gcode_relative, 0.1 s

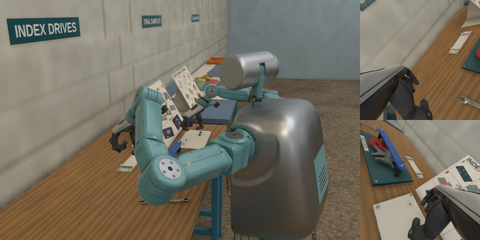R 529 -314 71, 0 0 -100, 72 69 0, 23, tips 17 20 106, 16 73 108, 6 44 74. L 413 341 203, -1 0 -100, -100 -3 1, 27, tips 16 -17 106, 16 -76 108, 6 -43 74. Base. Camera -273 1158 632, 49 -82 -29, -86 -50 -2

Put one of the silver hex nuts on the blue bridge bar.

T1 G91 G1 X5.5 Y-25.6 Z-4.6 A0.1 B-0.1 C2.7 S21.0
T1 M100 (thumb) 0.0 1.2 -0.1
T1 M100 (index) 1.0 -1.8 -1.2
T2 G91 G1 X0.0 Y0.0 Z0.0 A0.0 B0.0 C0.0 S27.6
